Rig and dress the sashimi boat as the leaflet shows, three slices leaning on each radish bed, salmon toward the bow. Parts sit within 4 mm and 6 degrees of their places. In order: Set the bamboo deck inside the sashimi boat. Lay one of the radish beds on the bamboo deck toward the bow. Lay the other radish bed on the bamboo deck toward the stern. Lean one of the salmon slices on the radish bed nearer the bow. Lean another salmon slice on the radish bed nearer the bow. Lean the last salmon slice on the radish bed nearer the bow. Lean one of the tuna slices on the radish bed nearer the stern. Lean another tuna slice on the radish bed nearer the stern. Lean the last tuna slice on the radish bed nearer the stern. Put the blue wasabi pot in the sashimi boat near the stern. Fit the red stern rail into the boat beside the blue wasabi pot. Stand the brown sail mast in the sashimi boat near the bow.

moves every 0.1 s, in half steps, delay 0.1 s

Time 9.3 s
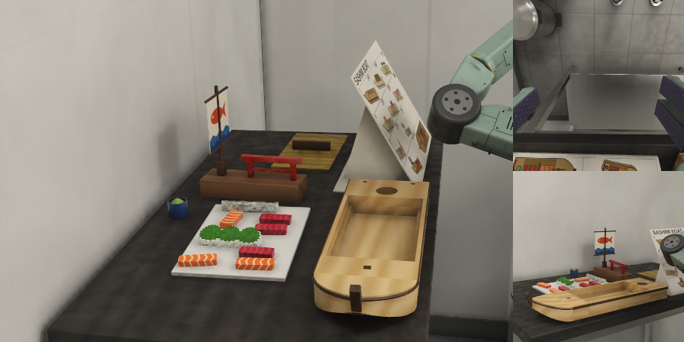C520 R657627671500600500477500403120e593608623

R453480465504508500500e487466405
R432476451508512499500e486470369
R415476438510514499500e495476344
R405476431510516499500e509480327
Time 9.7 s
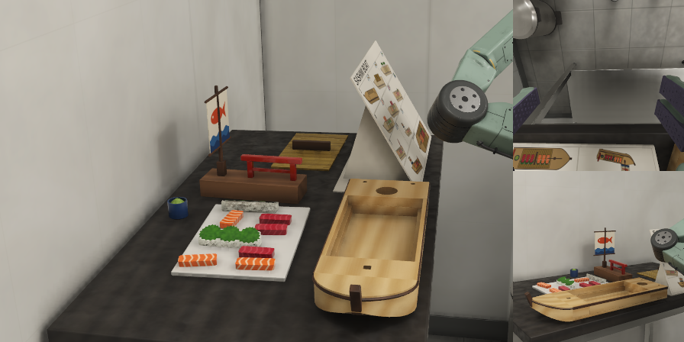C520 R647623664500600504471504404120e591602604

R403476431510516499500e528484334
R403476429510516499500e543488342
R400476427510516499500e556490356
R403478429508516499500e563488375
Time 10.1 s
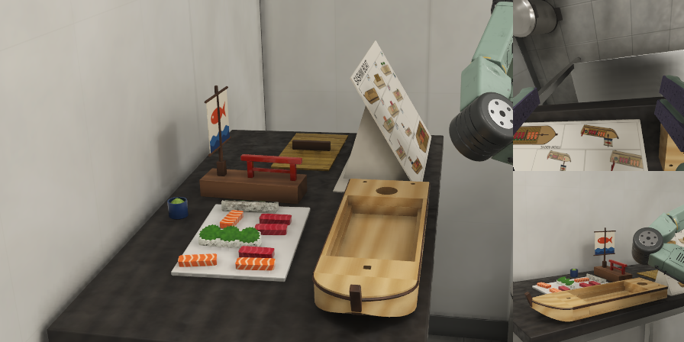C520 R626618649502599512460512409120e596599567

R400478427508516499500e563494395
R400478427510516499500e552502420
R400480427510516497500e544502441
R401480429508516497500e537498455
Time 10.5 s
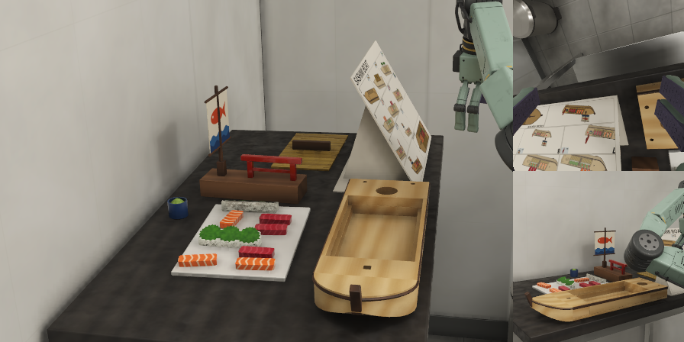C520 R605613633506598519449520416120e608599544

R409482434508514499500e526498472
R420484442506512500500e507508487
R432490453504510500500e496512498
R449494466502506500500e492512503
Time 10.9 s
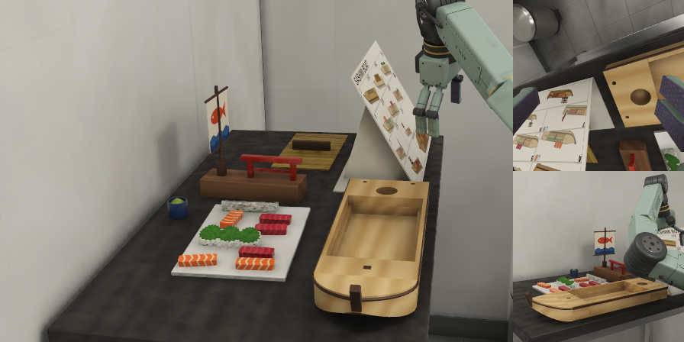C520 R585608618511596525441526424120e613600537

R464496477500504500500e492506505
R479498487
R492500495
hold
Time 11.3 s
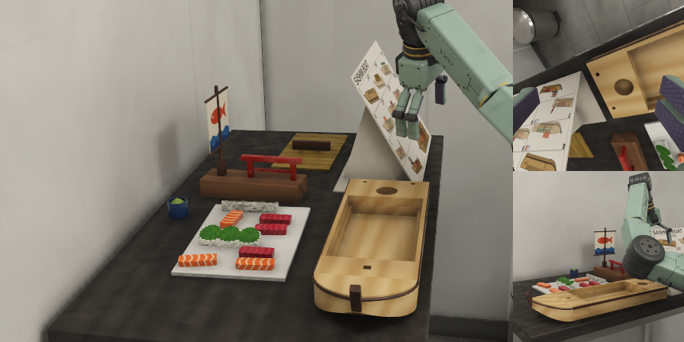C520 R576607613512596526438528426120e612601537

hold
hold
B503500500
B511499500
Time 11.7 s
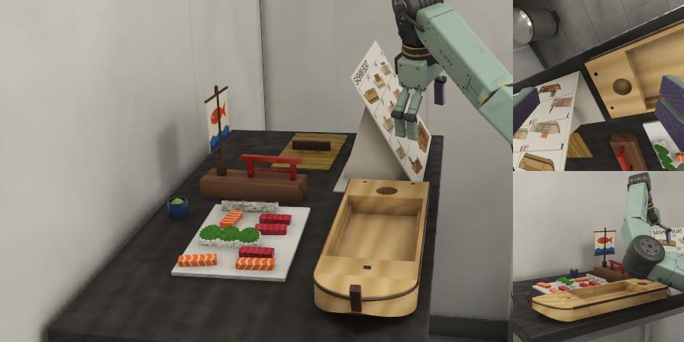C520 R576607612512596526438527426120e612601537

B522498500
B534497500
B545496500
B553496500
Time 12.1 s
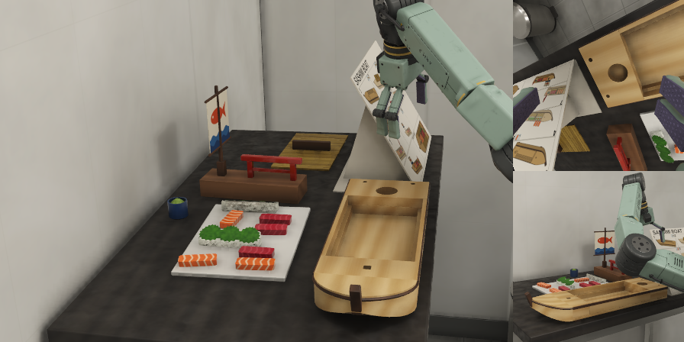C520 R565607616512596526438527426120e604601540

B559495500
R496502500 B562495500
B563495500
B563495500
